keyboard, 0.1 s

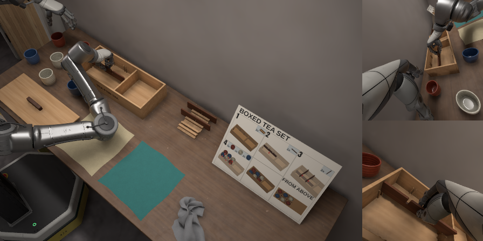R -397 1218 1154, 3 100 1, 60 -3 80, 2, tips 17 40 134, 25 58 135, 7 58 135, -11 46 60. L -619 1097 1327, 0 100 0, -99 0 15, 104, tips 9 10 133, 25 -112 135, 6 -113 135, -11 -113 131. Base. Camera 1300, -2 83 56, 100 2 0

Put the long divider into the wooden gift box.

R> f1 x2
